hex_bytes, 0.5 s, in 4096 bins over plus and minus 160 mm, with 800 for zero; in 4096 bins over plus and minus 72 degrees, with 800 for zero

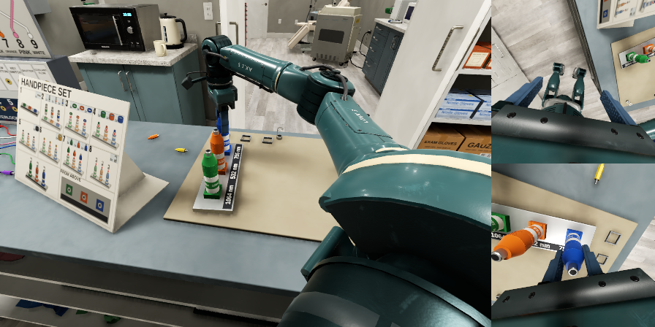R -69 332 610, 0 100 0, -36 0 93, 35. L -241 54 129, 0 100 0, 68 0 73, 110. Base. Head -47 38. Camera 455, 0 62 79, 100 0 0

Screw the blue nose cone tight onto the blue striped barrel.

80280A8027FE7FFC0BC67800800800800800800000800800800800800
